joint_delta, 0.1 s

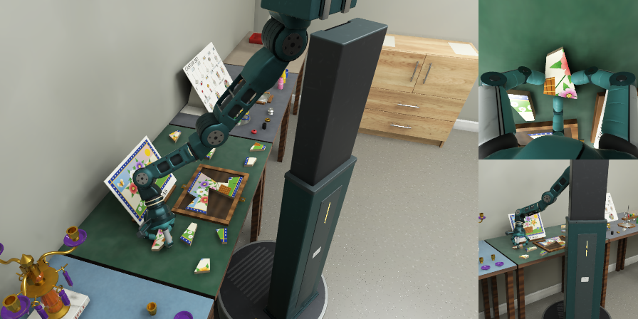R joints -65 33 33 39 -81 63, 199 412 9, 0 0 -100, 99 -16 0, 45, tips 0 -31 137, 27 15 137, -27 15 137. Torso joints 759. Base. Camera -512 751 952, 56 -55 -62, -69 -72 2

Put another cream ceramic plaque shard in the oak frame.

R500500500500500500484t500505498i494496496m505497497 B500500500
